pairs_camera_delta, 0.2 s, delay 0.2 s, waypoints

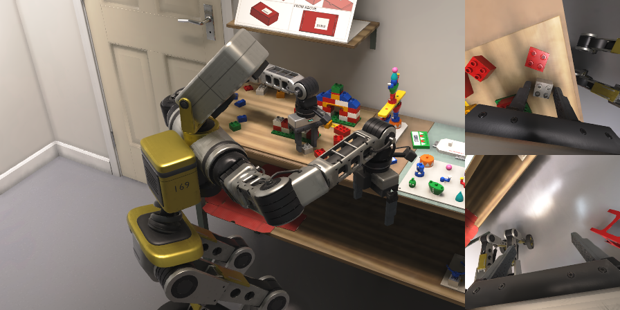R 343 125 1425, 8 83 55, 45 47 -76, 110. L 241 -31 1908, 7 83 55, -90 30 -33, 46. Base. Camera 1074, -8 -83 -55

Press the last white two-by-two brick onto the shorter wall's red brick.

R: position x=+0 y=+0 z=+0 | L: position x=+0 y=+5 z=+3 rotation rx=+0.1 ry=+0.2 rz=+0.3 grip=-40 | base forward=+0 left=+0 turn_left=+0.0
